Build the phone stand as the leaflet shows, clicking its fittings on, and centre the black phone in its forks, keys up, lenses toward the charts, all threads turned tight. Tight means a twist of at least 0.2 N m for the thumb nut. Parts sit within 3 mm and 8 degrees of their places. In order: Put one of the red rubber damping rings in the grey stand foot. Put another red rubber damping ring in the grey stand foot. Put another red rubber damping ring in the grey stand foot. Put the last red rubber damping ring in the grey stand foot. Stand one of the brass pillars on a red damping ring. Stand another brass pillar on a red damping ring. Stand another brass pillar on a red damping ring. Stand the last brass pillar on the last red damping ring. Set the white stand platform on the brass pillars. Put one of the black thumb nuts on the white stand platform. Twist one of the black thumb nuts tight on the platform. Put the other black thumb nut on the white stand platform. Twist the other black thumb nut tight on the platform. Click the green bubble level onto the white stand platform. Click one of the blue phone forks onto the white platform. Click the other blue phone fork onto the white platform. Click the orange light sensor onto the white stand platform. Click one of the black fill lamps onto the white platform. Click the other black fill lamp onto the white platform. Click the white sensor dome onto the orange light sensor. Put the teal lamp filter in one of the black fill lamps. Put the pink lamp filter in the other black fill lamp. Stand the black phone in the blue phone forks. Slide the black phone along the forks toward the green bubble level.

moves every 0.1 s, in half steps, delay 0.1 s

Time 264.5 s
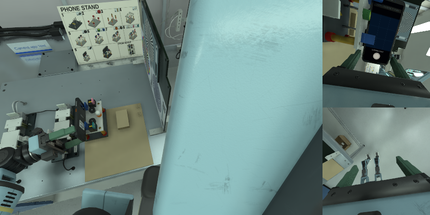C560 R591592306499600499599500487110e653572279 L434635299590501543501400501086e402615203

L512500458
L512500460
L509500471
hold
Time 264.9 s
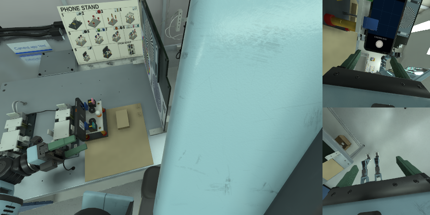C560 R591592306499600499599500487110e653572279 L436635291590501543501400501086e406614195

L501500498
hold
L500500500500500500463
hold
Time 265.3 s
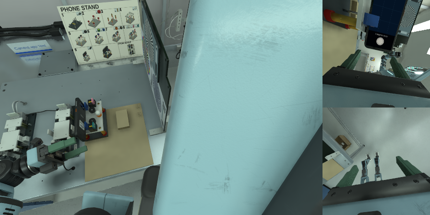C560 R591592306499600499599500487110e653572279 L437635291590501543501400501083e406614195

hold
hold
hold
hold
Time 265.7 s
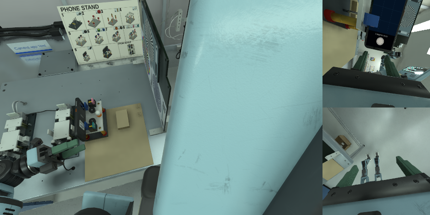C560 R591592306499600499599500487110e653572279 L437635291590501543501400501049e406614195

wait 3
L499500504
L498500507
L496500509
L497500511
L497500513
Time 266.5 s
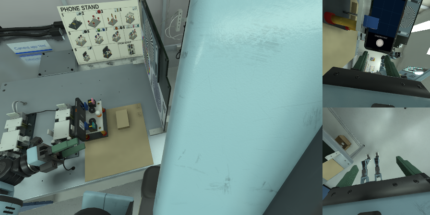C560 R591592306499600499599500487110e653572279 L436635292590501543501400500049e405614197

L497500511
L497500511
L497498511
L497498511
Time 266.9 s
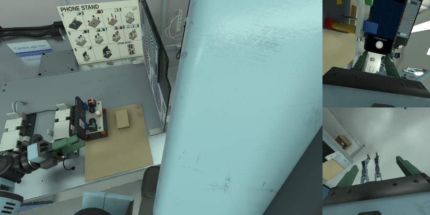C560 R591592306499600499599500487110e653572279 L435635295590501543501400501049e404614199

L497500511
L497500511
L497500511
L497500511
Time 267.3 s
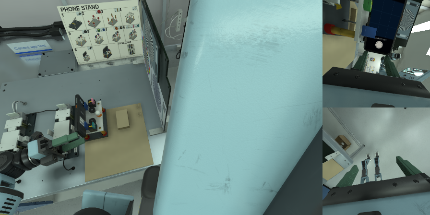C560 R591592306499600499599500487110e653572279 L435634297590501543501400501049e403614201

L499500513
L499500513
L498500509
hold
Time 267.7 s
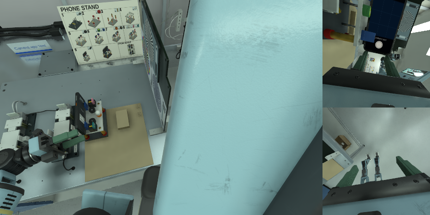C560 R591592306499600499599500487110e653572279 L434634300590501543501400501049e402614203

hold
hold
L500502494
L502500485
L506496467e515502469
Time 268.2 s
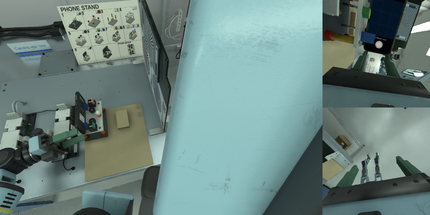C560 R591592306499600499599500487110e653572279 L434635299590501543501400501049e402614202

L507488455e520498458
L494468452
L479448458500500500540
L469436467500500500540
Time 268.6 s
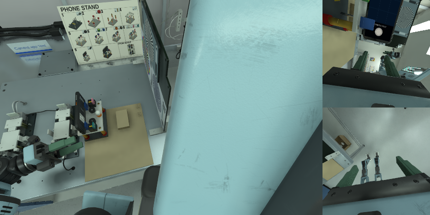C560 R591592306499600499599500487110e653572279 L434630290590502544502400501049e406611193

L465432476500502500540
L469440483
L474454488
L484474494
